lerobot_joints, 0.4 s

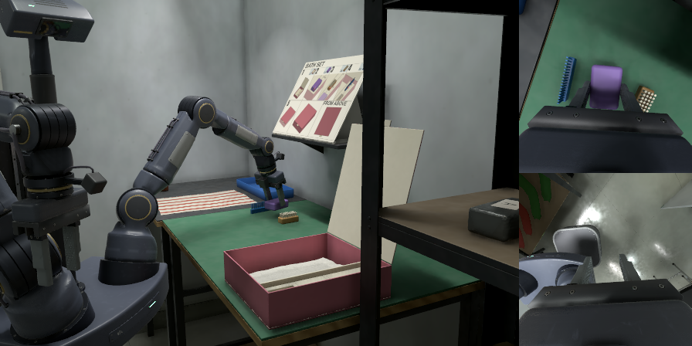R joints 25 -21 13 114 -15 82 -11, 256 -319 995, 0 0 -100, 0 -100 0, 51. L joints 36 25 -32 76 6 46 -4, 333 699 857, 15 27 -95, 88 -48 0, 54. Torso joints 396. Base. Camera 755 -854 1262, -29 94 -18, 96 29 -3
{"right_j1.pos": 24.8, "right_j2.pos": -20.6, "right_j3.pos": 13.2, "right_j4.pos": 113.9, "right_j5.pos": -15.1, "right_j6.pos": 82.3, "right_j7.pos": -10.6, "right_grip.pos": 46, "left_j1.pos": 35.7, "left_j2.pos": 25.0, "left_j3.pos": -31.7, "left_j4.pos": 76.0, "left_j5.pos": 5.5, "left_j6.pos": 46.2, "left_j7.pos": -3.6, "left_grip.pos": 50, "t1.pos": 395.6, "forward.pos": 0.0, "left.pos": 0.0, "turn_left.pos": 0.0}

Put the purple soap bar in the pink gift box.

{"right_j1.pos": 24.8, "right_j2.pos": -20.6, "right_j3.pos": 13.2, "right_j4.pos": 113.9, "right_j5.pos": -15.1, "right_j6.pos": 82.2, "right_j7.pos": -10.7, "right_grip.pos": 46, "left_j1.pos": 34.7, "left_j2.pos": 23.1, "left_j3.pos": -32.1, "left_j4.pos": 75.9, "left_j5.pos": 4.5, "left_j6.pos": 48.1, "left_j7.pos": -3.1, "left_grip.pos": 44, "t1.pos": 395.6, "forward.pos": 0.1, "left.pos": -0.2, "turn_left.pos": 0.0}
